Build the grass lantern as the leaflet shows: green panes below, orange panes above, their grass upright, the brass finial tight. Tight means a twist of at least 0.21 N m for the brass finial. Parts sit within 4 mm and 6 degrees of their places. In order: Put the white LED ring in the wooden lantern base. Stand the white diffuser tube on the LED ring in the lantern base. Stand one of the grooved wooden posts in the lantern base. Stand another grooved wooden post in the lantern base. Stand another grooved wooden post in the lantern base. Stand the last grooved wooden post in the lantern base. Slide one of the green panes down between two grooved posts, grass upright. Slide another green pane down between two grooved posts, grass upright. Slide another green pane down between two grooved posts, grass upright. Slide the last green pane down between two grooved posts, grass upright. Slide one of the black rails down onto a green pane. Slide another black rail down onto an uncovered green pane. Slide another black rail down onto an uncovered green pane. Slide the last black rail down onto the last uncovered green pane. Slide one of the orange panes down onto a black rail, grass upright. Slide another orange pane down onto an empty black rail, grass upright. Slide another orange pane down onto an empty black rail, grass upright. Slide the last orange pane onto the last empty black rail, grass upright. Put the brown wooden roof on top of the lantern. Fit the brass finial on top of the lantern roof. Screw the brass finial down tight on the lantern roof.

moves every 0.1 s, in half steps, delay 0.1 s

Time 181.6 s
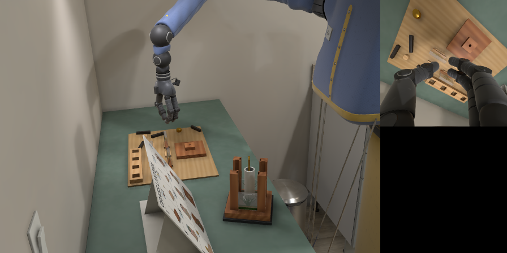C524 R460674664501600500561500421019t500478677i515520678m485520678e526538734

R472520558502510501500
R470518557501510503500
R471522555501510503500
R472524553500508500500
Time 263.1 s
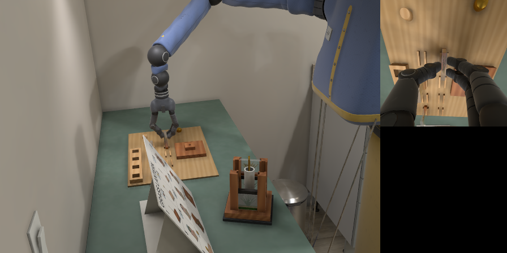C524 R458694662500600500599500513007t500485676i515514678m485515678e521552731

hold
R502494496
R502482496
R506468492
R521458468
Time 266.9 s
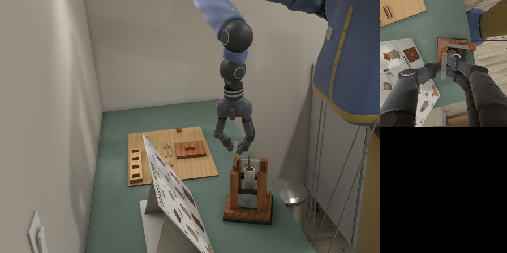C524 R526650540503599510598499478007t500485676i515514678m485515678e497520625

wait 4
R503500499
R503504497500502500500
R505506498
R503506497
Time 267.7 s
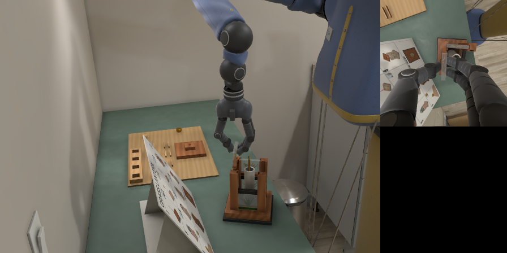C524 R527651540503599510597499478007t500485676i515514678m485515678e496521625

R502504496
R502502495
R502500495497500501500
R504502500493500501500
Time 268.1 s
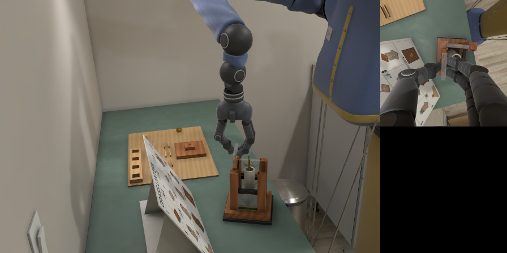C524 R527653539503600509597499478007t500485676i515514678m485515678e496522625

R504502506490500502500
R505502509489500504500
R506500505490500502500
Rt500513495i500487495
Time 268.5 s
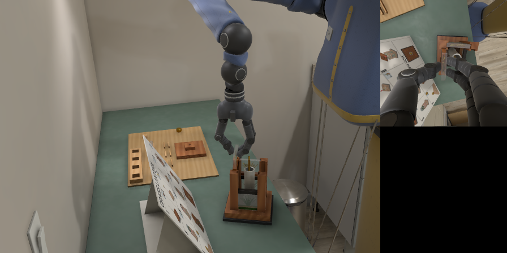C524 R527654541501600502597500478007t500485676i515514678m485515678e495523632

R503498499
hold
hold
R501512498
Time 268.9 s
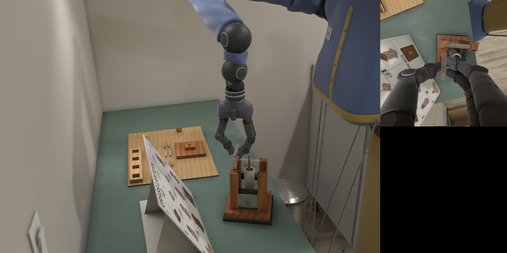C524 R527654541501600501597499478007t500485677i515514678m485515678e495524633

R501524498499500497500
R503534499497500497500
R502540501497502497500e492536508
R500542500e493530506
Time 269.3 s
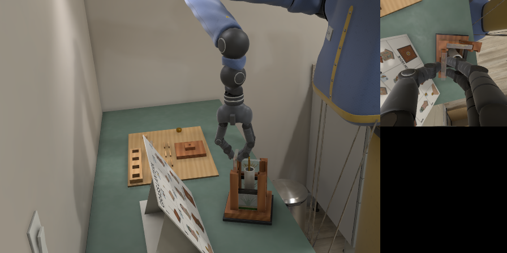C524 R527660541503600500597497477007t500485677i515514678m485515678e493530634

R501538498
R503526499
R503514499
hold
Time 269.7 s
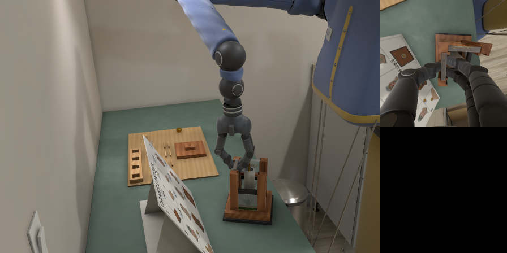C524 R526668541504600500597496477007t500485677i515514678m485515678e493535633

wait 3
Rt500510496i500491496m500492497
Rt500504499i500497499m500497499
Rt500499500i500501500m500501500
Rt500498500i500502500m500502500
Rt500497500i500503500m500503500
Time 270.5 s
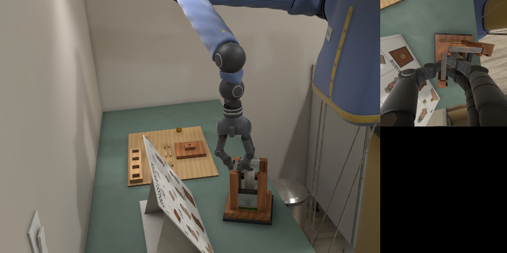C524 R526668541504600499597496477010t500483677i515516679m485516678e493535633

Rt500496500i500504500m500504500
Rt500495500i500505500m500505500
Ri500503500
hold
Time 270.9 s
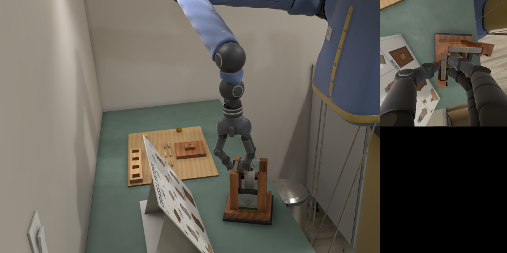C524 R526668541504600499597496477020t500478677i515520679m485521678e493535633

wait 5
R503496499
R503482499
R503466497
R503450497
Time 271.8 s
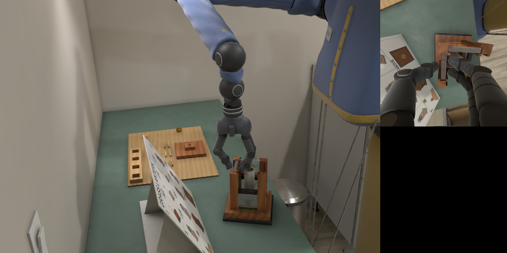C524 R526665541503600499597496477021t500478677i515520679m485522678e493532634

R497444501
R481462513
R461488529500498500500m500499500e501486542
R436508546500494500500
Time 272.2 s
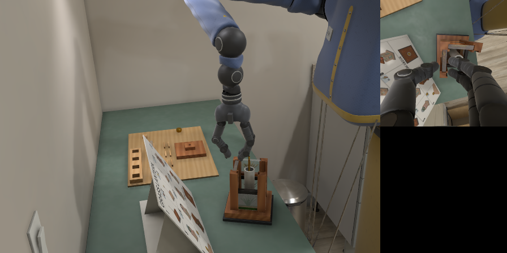C524 R524657543503600499597496477021t500478677i515520679m485522678e494526640

R417520559500490500500
R410528565501488503500
R407530566500484504500e503508567
R409532567501482503500e504508559
